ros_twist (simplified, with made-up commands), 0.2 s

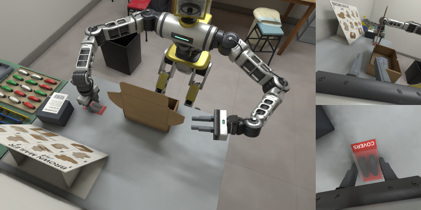R 548 -287 816, 0 0 -100, -100 -8 0, 52. L 507 221 979, 27 -94 -19, -96 -28 1, 30. Base. Camera 898 233 1630, -51 -23 -83, -44 90 2

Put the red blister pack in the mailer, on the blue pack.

right_twist: {linear: {x: -0.006, y: 0.004, z: 0.200}, angular: {x: 0.00, y: 0.00, z: 0.00}}
right_gripper: {position: 0.051}
left_twist: {linear: {x: 0.000, y: 0.000, z: 0.000}, angular: {x: 0.00, y: 0.00, z: 0.00}}
left_gripper: {position: 0.030}
cmd_vel: {linear: {x: 0.000, y: 0.000}, angular: {z: 0.00}}
